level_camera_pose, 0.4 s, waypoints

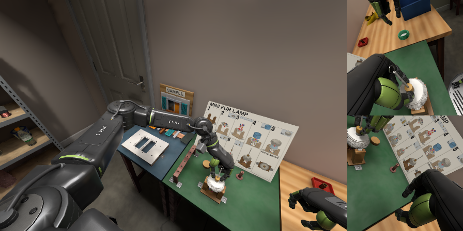R 378 460 112, 0 100 -1, -8 1 100, 15, tips 15 26 124, 15 68 125, 7 44 74, -10 40 66, -22 39 59. L 178 495 240, -10 96 -25, -93 0 38, 6, tips 15 -31 125, 16 -61 126, 7 -43 74, -10 -41 66, -21 -39 60. Base. Camera 634, 0 61 79, 100 0 0
R595615278500600499492501600015t500500500i500500500m500500500r500500500l500500500 L545624310490596475407500538006t500500500i500500500m500500500r500500500l500500500 B500500500

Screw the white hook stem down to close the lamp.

R595615278500600499492501600014r500501499 L545624310488596476412501547000t502487496i503515495m500500497r500500497l500500497
